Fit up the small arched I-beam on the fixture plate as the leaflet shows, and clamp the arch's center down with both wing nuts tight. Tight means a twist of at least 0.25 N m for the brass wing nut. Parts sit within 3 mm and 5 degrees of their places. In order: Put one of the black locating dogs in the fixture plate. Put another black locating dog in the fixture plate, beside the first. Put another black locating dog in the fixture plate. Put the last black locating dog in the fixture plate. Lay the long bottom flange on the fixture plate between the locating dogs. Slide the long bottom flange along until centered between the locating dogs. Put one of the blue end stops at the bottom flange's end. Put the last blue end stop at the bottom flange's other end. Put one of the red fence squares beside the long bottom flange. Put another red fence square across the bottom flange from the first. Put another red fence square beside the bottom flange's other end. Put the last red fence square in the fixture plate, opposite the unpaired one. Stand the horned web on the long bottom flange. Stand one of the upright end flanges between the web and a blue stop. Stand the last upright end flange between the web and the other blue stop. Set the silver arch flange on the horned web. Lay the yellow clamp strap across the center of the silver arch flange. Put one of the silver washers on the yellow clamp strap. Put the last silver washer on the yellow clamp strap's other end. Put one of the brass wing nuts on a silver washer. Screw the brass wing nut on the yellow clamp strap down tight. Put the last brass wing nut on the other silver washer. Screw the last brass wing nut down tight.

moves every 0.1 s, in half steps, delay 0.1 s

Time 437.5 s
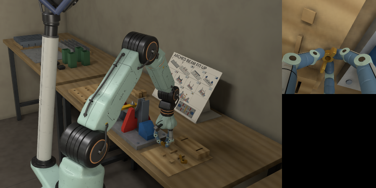C523 R534695589500600500454500589015t500483647i512507646m487508647e501571538

R500472500m515489490
R500478500
R500488500
hold
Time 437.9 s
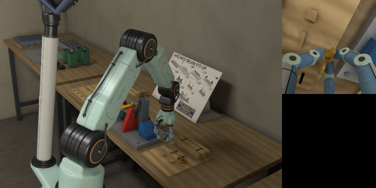C523 R534689588500600500454500589015t500483647i512507646m488508646e500568536

hold
Rt500514493i485491491m514488490
R500500502
R501494508500492500500
R501488518500484500500
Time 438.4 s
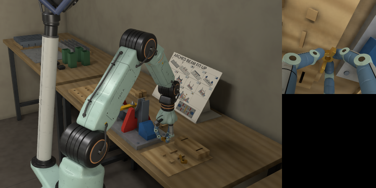C523 R534689589500600500454500589015t500483647i512507646m487508646e500568535

R502480532500474500500
R505472548500462500500
R504464564500450498500i486491492m513488491
R498458580500440498500
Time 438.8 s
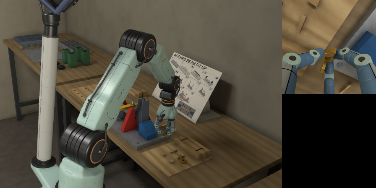C523 R535685595500600500437500578015t500483647i512507646m487508646e499569537

R492456593500434498500
R484458602500428498500
R472460605499426496500
R463462598499428496500
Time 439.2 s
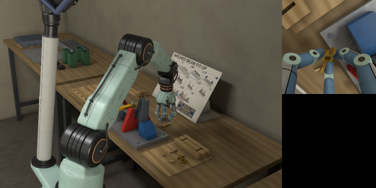C523 R534675615501600499408502538015t500482647i512507646m487507646e497575546

R447458591502426498500
R435456581502424498500
R421460569502426498500
R411472561502434500500
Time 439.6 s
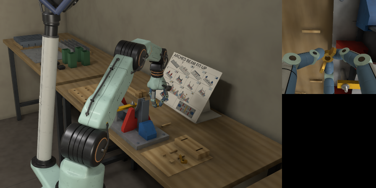C523 R523666635503600500402503483015t500482647i512507646m487507646e491583556

R409490557502448500500
R408508553502462500500
R423522544502470500500i487491493m513487491
R441530535500472500500
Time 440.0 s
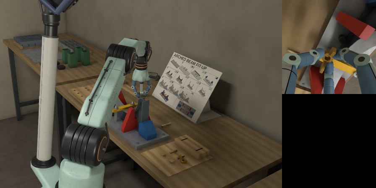C523 R506663647503600502415504447015t500482647i512507646m487507646e482589562

R465526521500476500500
R485516509502482500500
R496508503502488500500
hold
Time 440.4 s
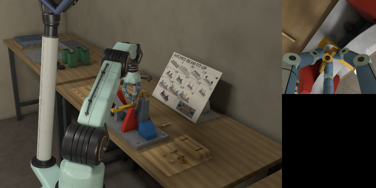C523 R495668653503600503428505431015t500482647i512507647m486506646e478594566

hold
hold
R500502500498496500500
R500506498496490499500t500515492i488490492
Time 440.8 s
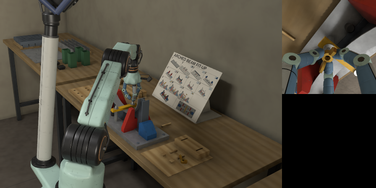C523 R495669653503600503430505429015t500482647i512507647m486506646e478594566

R500512498498492498500
R500514500
R500514500500498500500
R500514500500502500500
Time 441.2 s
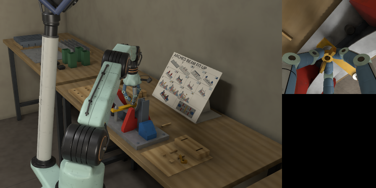C523 R495671653504600502433504426015t500482647i512506646m486506646e478596567

R500508500500520500500
R500502500500540500500
R500500502500568500500
R498500502500592500500
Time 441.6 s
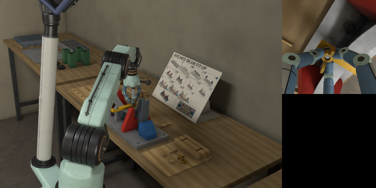C523 R494673653504600501419504442015t500482647i512506646m487507646e478597568

R498500502498600500500
R500500502498604500500
R500500502500606500500
R500500502500602500500
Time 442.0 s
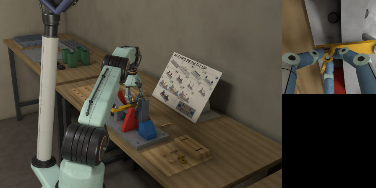C523 R494673654504600497401504514015t500482646i513506646m487507646e478601570

R500500502500584500500i487493492m512487491
R500500500500564500500
R500500500500534500500
R500500500500512500500
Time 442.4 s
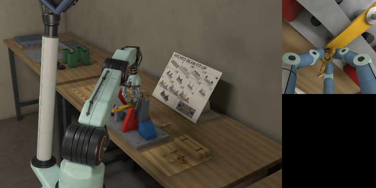C523 R494673654503600496424505565015t500482646i512506646m486507646e478605571

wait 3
Rt500516492i488492493
hold
R498500498
hold
hold
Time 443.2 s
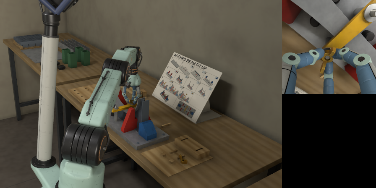C523 R494673654503600496425505566015t500482646i512506646m486507646e478605571

Rt500498499i504502500m497501500
Rt500492501m497502500
Rt500488503i508505503m492505503
Rt500488503i508505503m492505503
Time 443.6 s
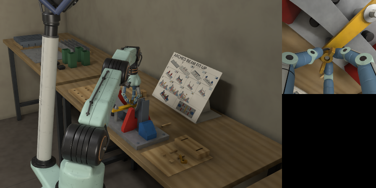C523 R494673654502600495425505566022t500477647i515508646m484508646e478605571

Rt500488502i508505503m492505503
Rt500488501i508505502m492505502
Rt500488501i508505502m492505502
Rt500488501i508505502m492505502
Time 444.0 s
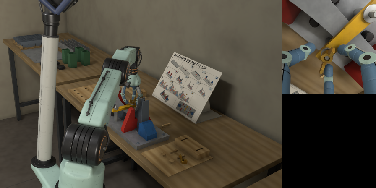C523 R494673654502600495425505566048t500462650i525514650m474514650e478605571

Rt500487500i509505501m492506501
Rt500487500i509505501m491506501
Rt500487499i509505501m491505501
Rt500489499i509506500m491505500
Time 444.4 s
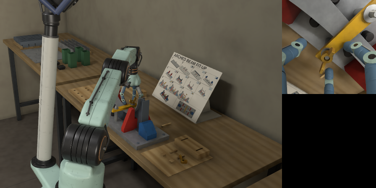C523 R494673654502600495425505566074t500446650i535519652m464521652e478605571

Rt500491499i509506500m491505500
R504500497t500494500i509506500m491505500 B500501500
R505500493t500495500i509505500m491505500 B500503500
R506500491t500496500i509505499m491505499 B500506500
